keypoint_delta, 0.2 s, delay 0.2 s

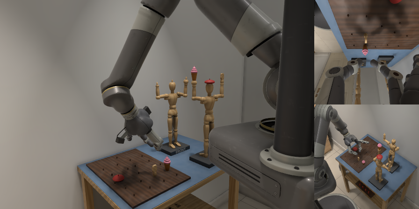R -22 308 789, 40 81 42, -65 -7 76, 21, tips 0 -23 176, 30 124 157, 0 21 178, -30 125 157. Camera 454, -1 19 98, 100 3 0

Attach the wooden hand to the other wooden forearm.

R499553494495500506500501498t500500500i500500500m500500500r500500500
